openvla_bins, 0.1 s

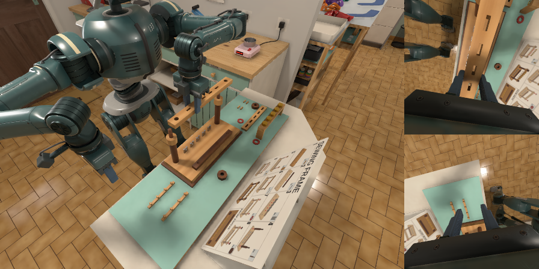R -258 105 547, 2 68 74, -78 -46 43, 42. L -33 -95 691, 2 67 74, 78 45 -44, 34. Base. Camera 712, -2 -68 -74

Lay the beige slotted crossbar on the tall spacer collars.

128 128 128 128 128 128 97 122 131 129 128 128 128 1 128 128 128
